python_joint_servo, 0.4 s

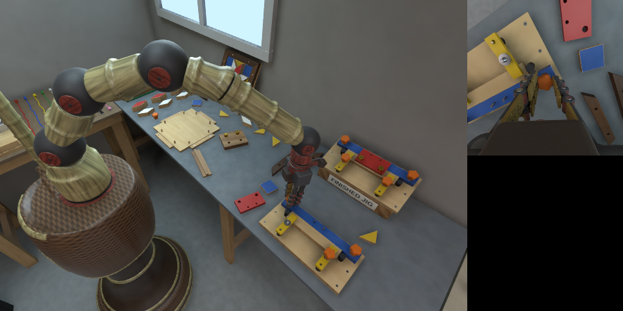R joints 49 38 24 65 0 52 162, 507 -539 74, 0 -1 -100, 51 86 0, 29. Torso joints 249. Base. Camera -10 -743 820, 51 48 -71, 68 -74 -1
arm.servo_j([0.847, 0.667, 0.424, 1.126, -0.001, 0.913, 2.833])
arm.gripper.move(0.029)
torso.move(0.249)
base.move(0.000, 0.000, 0.000)

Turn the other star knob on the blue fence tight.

arm.servo_j([0.847, 0.669, 0.422, 1.123, -0.002, 0.916, 2.817])
arm.gripper.move(0.039)
